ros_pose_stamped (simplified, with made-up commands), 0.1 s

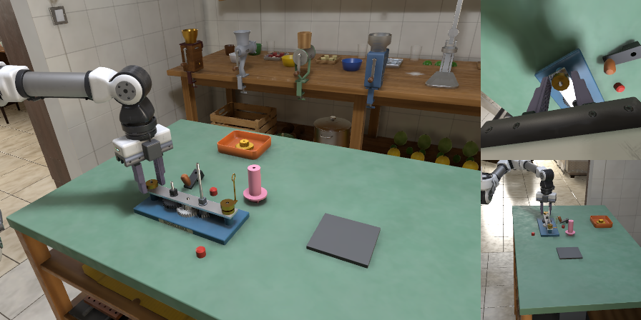R 596 -63 56, 1 1 -100, 89 -46 0, 35. Base. Camera 51 -495 458, 82 33 -47, 34 -94 -6
pose: {position: {x: 0.5961, y: -0.0626, z: 0.0555}, orientation: {x: -0.855, y: -0.519, z: -0.004, w: 0.002}}
gripper: {position: 0.0351}
base: {forward: 0.0000, left: 0.0000, turn_left: 0.000}

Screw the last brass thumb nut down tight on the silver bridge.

pose: {position: {x: 0.5961, y: -0.0626, z: 0.0565}, orientation: {x: -0.760, y: -0.649, z: -0.004, w: 0.002}}
base: {forward: -0.0001, left: 0.0001, turn_left: 0.000}
